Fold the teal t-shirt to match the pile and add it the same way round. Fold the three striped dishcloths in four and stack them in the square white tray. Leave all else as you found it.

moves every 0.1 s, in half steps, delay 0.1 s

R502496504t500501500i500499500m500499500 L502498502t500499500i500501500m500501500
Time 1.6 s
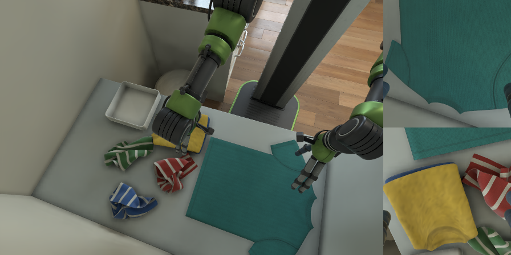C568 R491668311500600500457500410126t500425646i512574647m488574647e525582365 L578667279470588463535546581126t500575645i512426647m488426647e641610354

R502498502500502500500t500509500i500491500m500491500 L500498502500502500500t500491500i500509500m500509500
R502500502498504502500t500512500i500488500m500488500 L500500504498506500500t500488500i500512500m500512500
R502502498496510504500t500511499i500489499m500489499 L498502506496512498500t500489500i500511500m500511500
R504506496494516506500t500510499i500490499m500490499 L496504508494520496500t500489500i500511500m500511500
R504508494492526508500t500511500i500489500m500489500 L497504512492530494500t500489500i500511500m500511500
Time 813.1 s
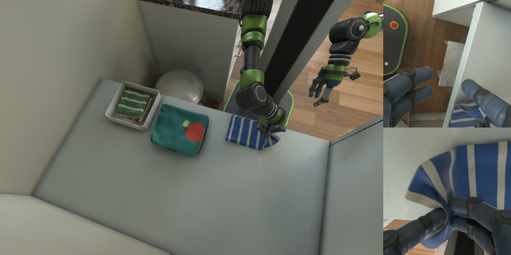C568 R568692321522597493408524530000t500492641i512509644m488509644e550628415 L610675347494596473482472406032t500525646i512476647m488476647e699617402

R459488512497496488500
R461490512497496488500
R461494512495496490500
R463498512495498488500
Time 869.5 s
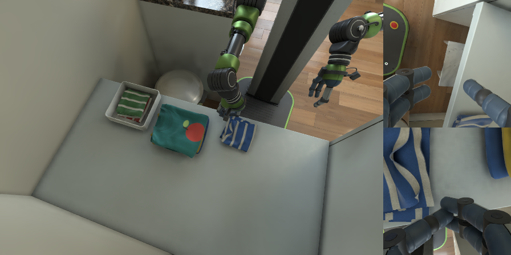C568 R527699343487599505407486534000t500497641i512502645m488503646e549630426 L610675347494596473482472406041t500529646i512472647m488472647e699617402

R502494508498510496500i500514501m500513501 L498500502502502500500
R503490512496516494500t500494501i500506500 L496500502
R503488516496520492500t500499501m500501500 L494498500
R503486518494522492500i500499499m500499499 L490498501502502498500
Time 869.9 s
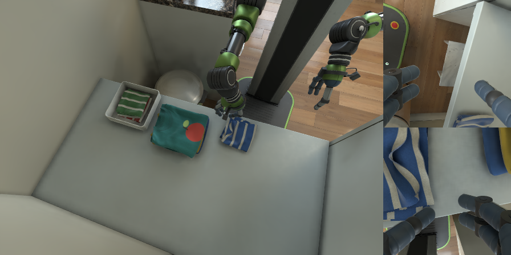C568 R527698344489599504409488539026t500477644i512521648m488521648e549630428 L610676347494596473481473406063t500540646i512461647m488461647e699618402

R501484520493526490500t500502500 L486500501
R501484522493528488500t500502500i500499499 L482500499502504498500
R499482522493530488500i500499500m500499500 L478500499502504500500
R499480520493530488500i500499500 L474500498
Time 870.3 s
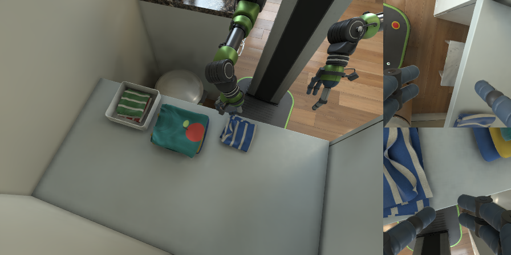C568 R528696347494600502414494550024t500479645i512520647m488520647e551631433 L608676347495596474480474406063t500541646i512460647m488460647e697619402

R499480522493530488500t500494500i500505500m500506500 L470500498502502500500
R499480522491530490500t500486501i500514500m500514500 L468502496504504500500
R497480522491530490500t500481501i500520500m500520500 L464502494506506498500
R493478522491530490500 L455504493506508498500
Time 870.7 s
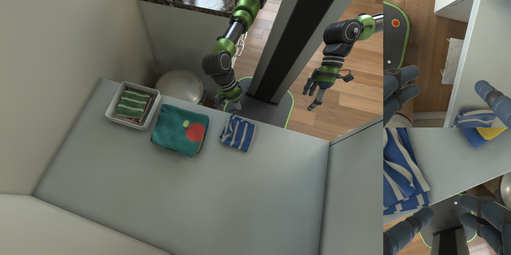C568 R528693350500600499423501564034t500474645i512525647m488525647e553631438 L604676346494597476478475406063t500541646i512460647m488460647e693621401

R489478525489528491500 L445504489506510496500
R485476525490528493500 L431508486508512496500
R482476527490528493500 L419510483508512496500
R478474527490528493500 L409512479508512496500
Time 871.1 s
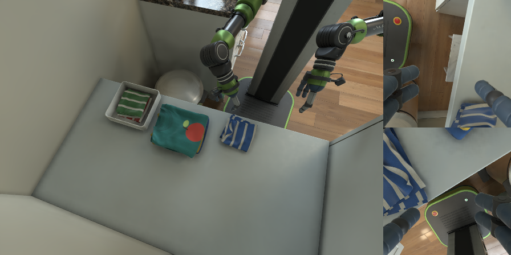C568 R526690353505600494434508575063t500460646i512540647m488540647e557630443 L596677344495598479473479406063t500541646i512460647m488460647e685624400

R474474528488528493500 L403514478508512496500
R472476530488528493500 L400516476510514495500
R470478528488528493500 L400516476510514495500
R468482528490528493500 L403516478508514496500
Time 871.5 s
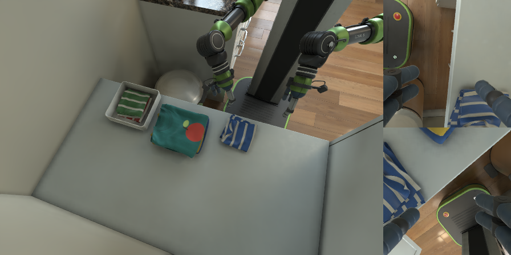C568 R523686357508599486446515583063t500460646i512540647m488540647e561630448 L581679341497599484466484407063t500541646i512460647m488460647e670629395

R468486528490528493500 L405518479508514496500
R466488528490524495500 L409518483508514494500
R464490530490520497500 L413518483506512494500
R460492530490516497500 L413518485506512494500
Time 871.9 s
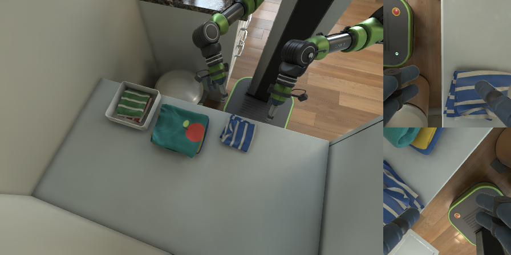C568 R518684361509597479460523589063t500460646i512540647m488540647e566629450 L566682338499599489459489409063t500541646i512460647m488460647e655631390

R456492533490514497500 L413520485506512496500
R454494533490514497500 L413520485506514496500
R452494533490514497500 L415522485506514496500
R454494531490514499500 L419522487506514496500
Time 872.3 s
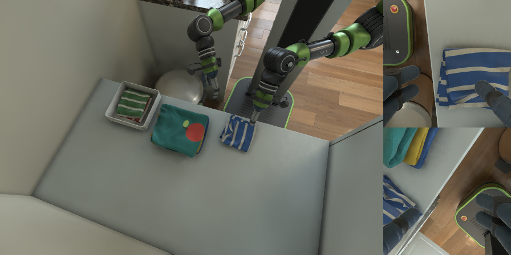C568 R511682365509596473468528590063t500460646i512540647m488540647e569629448 L553685335502600492453494412063t500541646i512460647m488460647e641630385

R458494529490514499500 L423522488506512496500
R465496524492514498500 L431522490506512496500
R473496520492514496500 L437522490506512496500
R483498513492512498500 L447522491506512496500
